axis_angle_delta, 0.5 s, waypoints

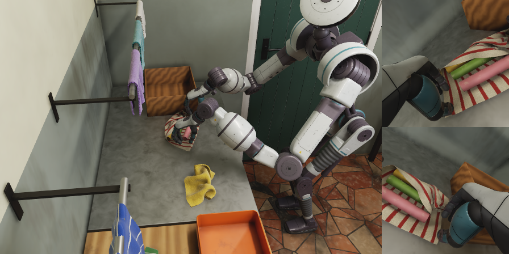R 707 -118 863, 0 0 -100, 95 -31 0, 30, tips 21 33 153, 29 83 154, 6 83 154. L 778 106 848, -1 0 -100, -95 30 1, 30, tips 21 -32 153, 30 -83 155, 6 -83 155. Base. Camera 867 1406 1913, -7 -79 -60, -100 10 -1

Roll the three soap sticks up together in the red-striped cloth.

right position: 0.0 0.0 -1.8; gripper: 3.0; thumb: 0.0 0.0 0.0; index: 0.0 0.0 0.0; middle: 0.0 0.0 0.0
left position: 0.0 -0.1 -0.8; gripper: 3.0; thumb: 0.0 0.0 0.0; index: 0.0 0.0 -0.1; middle: 0.0 0.0 0.0
base: 0.0 0.0 0.0
